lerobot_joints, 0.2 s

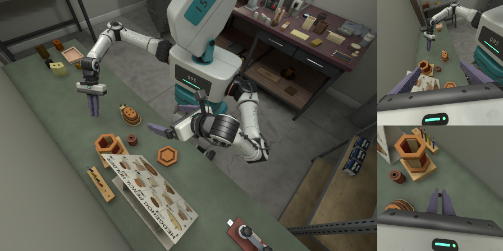R joints 120 82 -117 111 -86 60 1, 501 -368 983, 47 23 -86, 45 -89 1, 12. L joints 89 33 -36 83 120 -101 143, 435 79 1266, -11 -79 -60, -97 21 -9, 128. Torso joints 351. Base. Camera 717 319 1789, -48 -26 -84, -56 82 7
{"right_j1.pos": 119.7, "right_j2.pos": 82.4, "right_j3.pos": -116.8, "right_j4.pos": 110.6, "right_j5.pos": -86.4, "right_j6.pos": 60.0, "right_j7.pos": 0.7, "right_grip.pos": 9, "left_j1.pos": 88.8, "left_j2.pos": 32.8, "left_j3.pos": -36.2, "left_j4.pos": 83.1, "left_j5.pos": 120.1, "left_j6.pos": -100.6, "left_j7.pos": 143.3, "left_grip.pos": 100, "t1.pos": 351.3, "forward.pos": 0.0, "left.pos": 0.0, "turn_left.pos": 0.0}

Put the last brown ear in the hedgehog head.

{"right_j1.pos": 120.1, "right_j2.pos": 87.3, "right_j3.pos": -115.3, "right_j4.pos": 119.3, "right_j5.pos": -89.7, "right_j6.pos": 67.3, "right_j7.pos": 7.6, "right_grip.pos": 0, "left_j1.pos": 88.8, "left_j2.pos": 32.8, "left_j3.pos": -36.2, "left_j4.pos": 83.2, "left_j5.pos": 120.1, "left_j6.pos": -100.6, "left_j7.pos": 143.3, "left_grip.pos": 100, "t1.pos": 351.3, "forward.pos": 0.0, "left.pos": 0.0, "turn_left.pos": 0.0}
